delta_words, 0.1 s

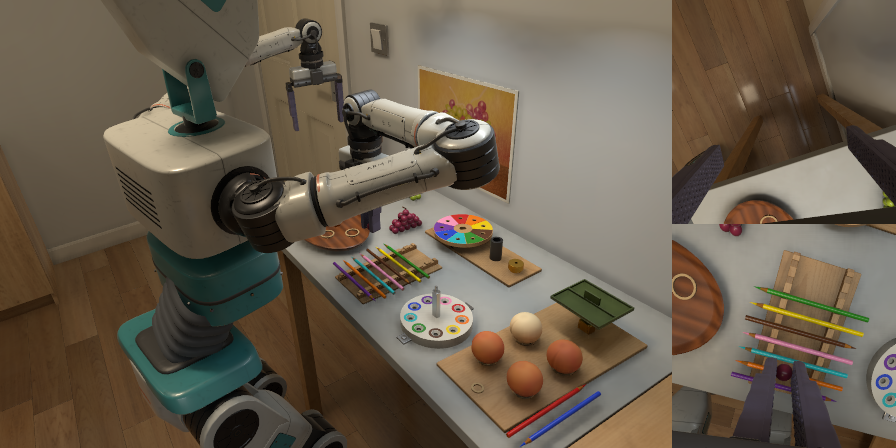R 23 571 973, 0 100 -1, 61 0 -79, 16. L -100 507 1489, 0 100 0, 95 0 32, 128. Base. Camera 702, -5 50 86, 100 9 0

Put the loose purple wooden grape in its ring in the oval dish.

R left 34 away 40 tipaway 1 cw 2 close 8 L right 0 tipaway 0 B500500500
